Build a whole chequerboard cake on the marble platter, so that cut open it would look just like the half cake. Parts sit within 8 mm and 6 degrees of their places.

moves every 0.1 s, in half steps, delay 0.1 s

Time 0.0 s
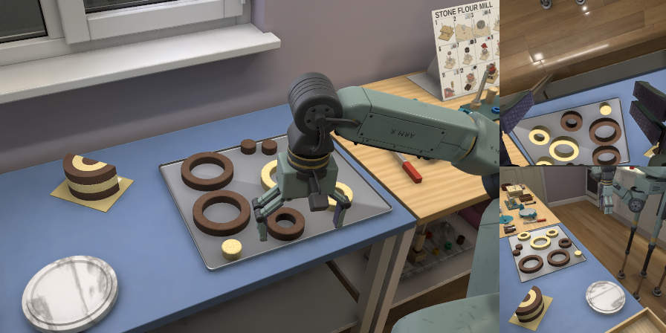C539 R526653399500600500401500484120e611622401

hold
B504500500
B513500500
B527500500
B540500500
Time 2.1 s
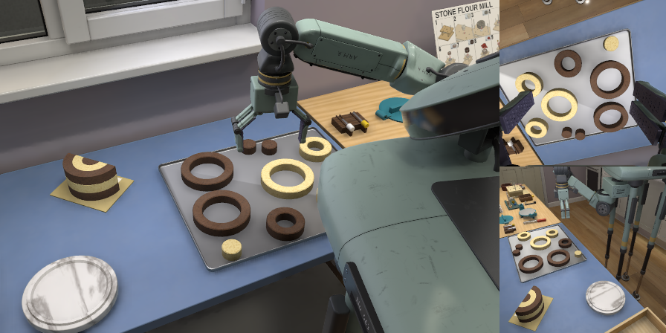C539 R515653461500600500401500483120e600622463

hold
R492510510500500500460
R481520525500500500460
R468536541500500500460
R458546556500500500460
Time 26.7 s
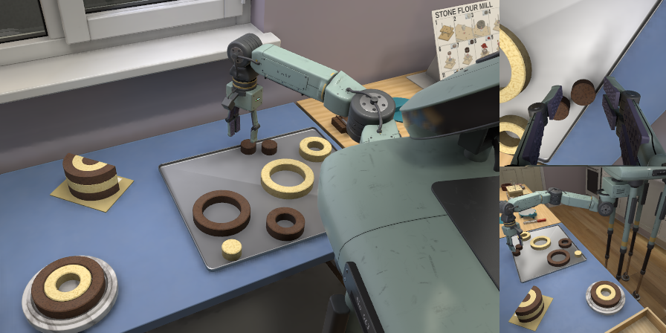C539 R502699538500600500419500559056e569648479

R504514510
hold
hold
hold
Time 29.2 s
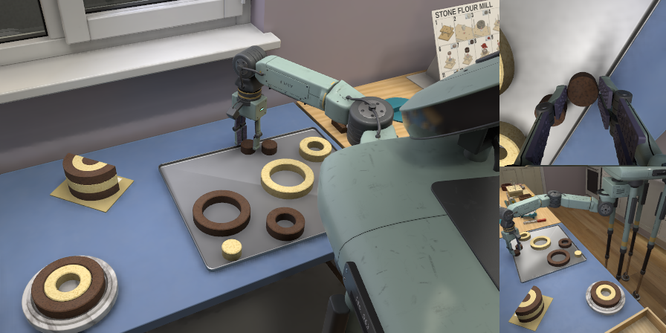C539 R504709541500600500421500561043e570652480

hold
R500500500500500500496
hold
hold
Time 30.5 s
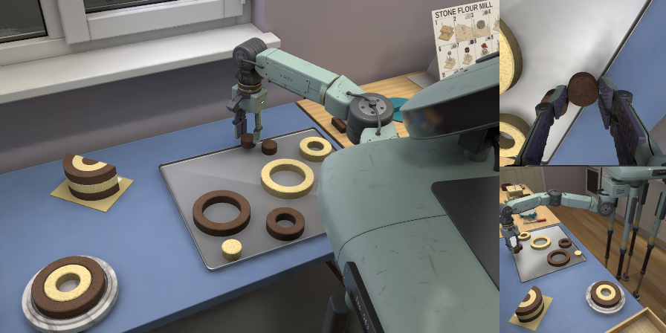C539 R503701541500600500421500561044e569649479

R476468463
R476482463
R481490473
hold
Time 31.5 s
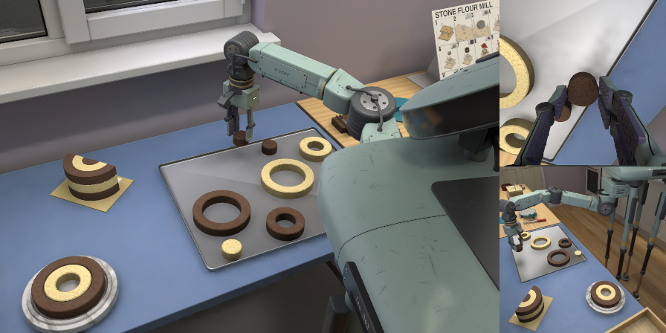C539 R498696534500600500421500561043e569645478

R476498465
R459496442
R446494422
R440494411
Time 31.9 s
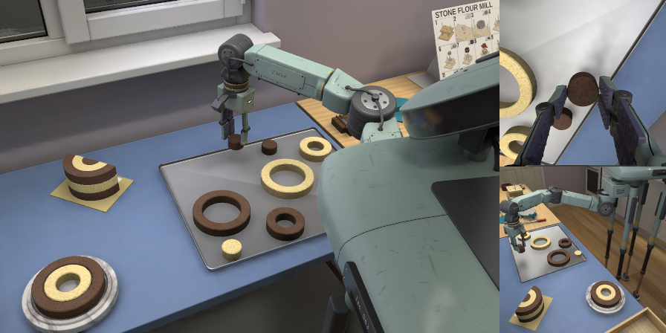C539 R492695525500600501421500561043e569644478

R436494403498500500500
R436496405
R434496405
R433494401e461482490
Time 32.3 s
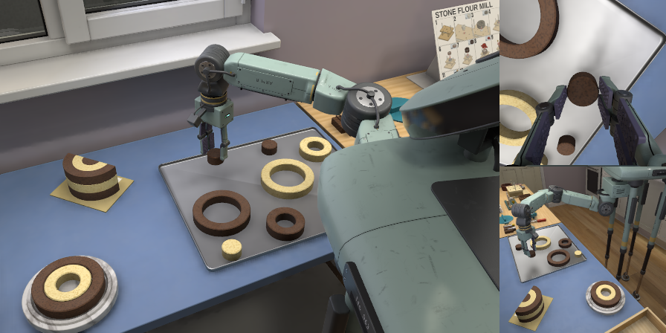C539 R479694505500600500421500561043e563642477

R436494403
R434494403
R436496405
R436494405
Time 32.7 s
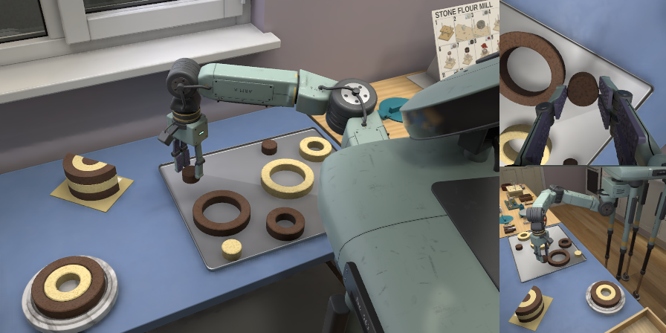C539 R466693488501600500421500561043e555639475

R436494405
R434494403
R434496403
R436496407
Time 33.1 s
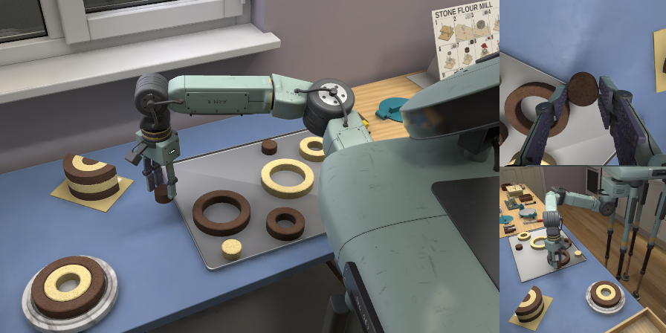C539 R453692468501600500421500561043e542637471

R433496401
R434496403
R436494405
R436494405
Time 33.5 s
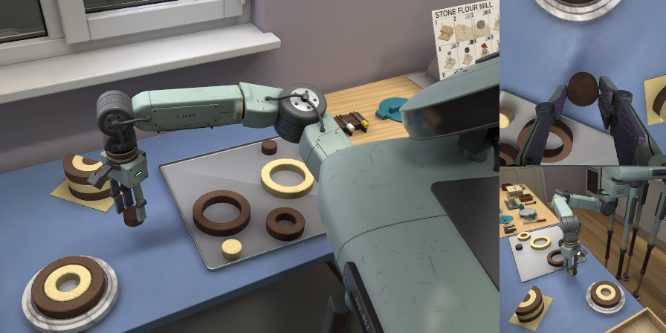C539 R437691445501600500421501561043e523637461

R436494403500500502500
R436496405
R436500405
R440506411
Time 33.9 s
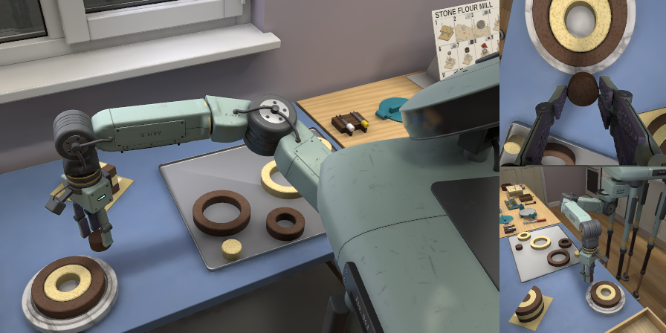C539 R423690426501600500421500561043e508638448

R446512420
R464518448
R481520473
R494514490
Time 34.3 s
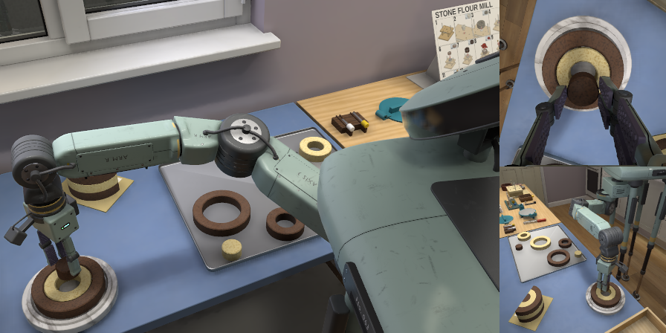C539 R414693411501600500421500561043e499641438

R498506498
hold
hold
R502510502
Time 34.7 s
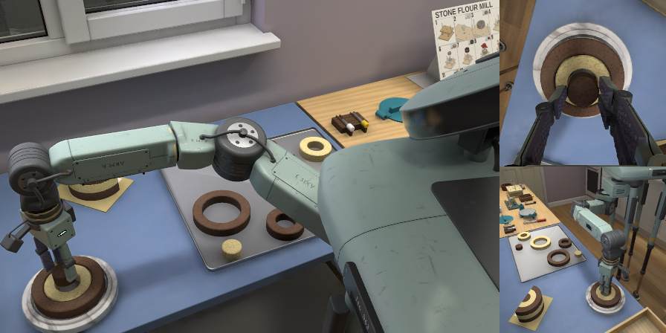C539 R413694411500600500421500561043e499641438

R502518502
R500522502
R500520500
R500520500
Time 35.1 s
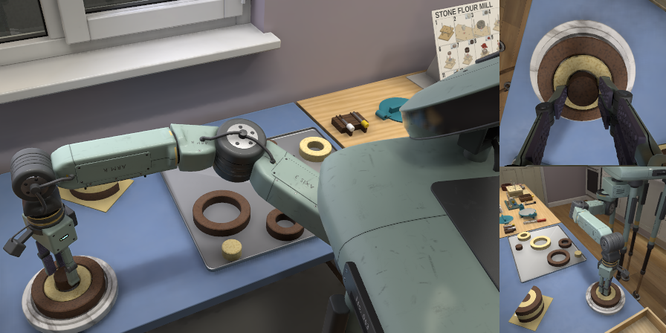C539 R413698411500600500421500561043e499643440

R500520502
R500518502
R500514500
R500508498
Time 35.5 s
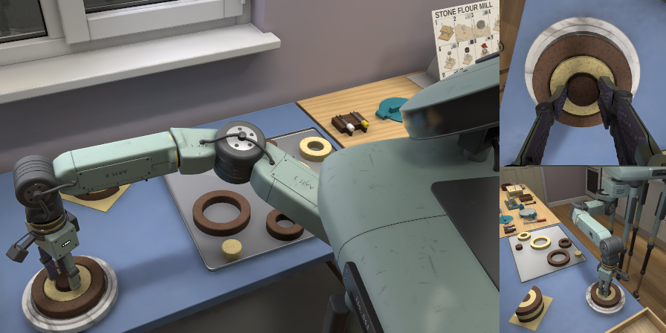C539 R413702411500600500421500561043e499644440

hold
hold
hold
R500502500500500500511
hold
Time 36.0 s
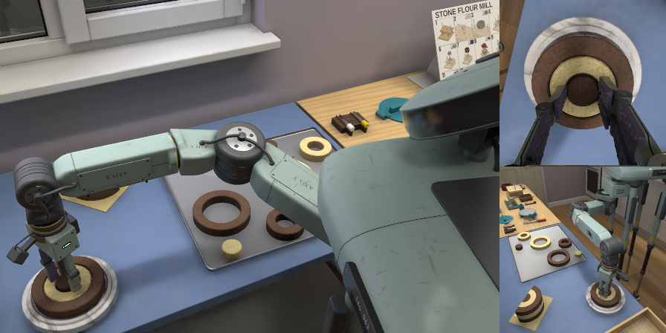C539 R413702411500600500421500561043e499645440

hold
hold
hold
hold
R504486506
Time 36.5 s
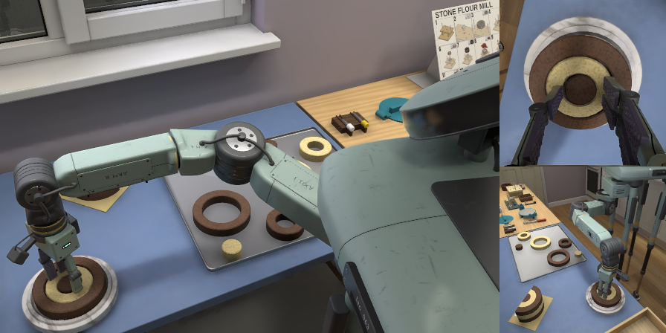C539 R413703411500600500421500561054e499645440

R515472513
R538468532
R562478551
R577486565
